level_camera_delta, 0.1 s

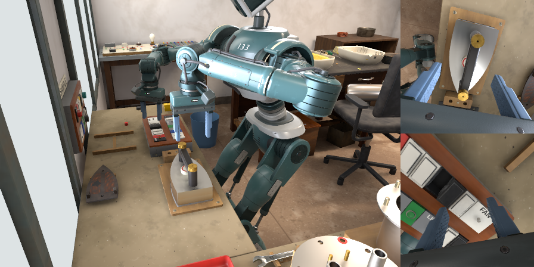R -203 484 1129, -1 100 -1, -96 -1 29, 57. L -22 365 726, 0 100 0, -96 0 -26, 75. Base. Camera 560, 0 45 89, 100 0 0

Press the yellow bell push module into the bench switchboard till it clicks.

R505500530500536500500 L500500500 B500500500
